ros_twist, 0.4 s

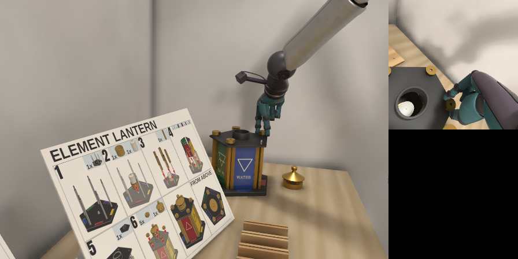R 451 -283 966, 0 0 -100, 20 -98 0, 3, tips 2 30 124, 29 53 126, 7 45 71, -10 42 64, -21 41 57. Base. Camera 432 821 1255, 20 -94 -26, -98 -21 3

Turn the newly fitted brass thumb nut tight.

twist: {linear: {x: 0.000, y: -0.001, z: 0.000}, angular: {x: 0.00, y: 0.00, z: 0.00}}
gripper: {position: 0.000}
thumb: {thumb_x: 0.010, thumb_y: -0.003, thumb_z: -0.004}
index: {index_x: -0.007, index_y: 0.004, index_z: -0.003}
middle: {middle_x: 0.000, middle_y: 0.000, middle_z: 0.000}
ring: {ring_x: 0.000, ring_y: 0.000, ring_z: 0.000}
little: {little_x: 0.000, little_y: 0.000, little_z: 0.000}
cmd_vel: {linear: {x: 0.000, y: 0.000}, angular: {z: 0.000}}
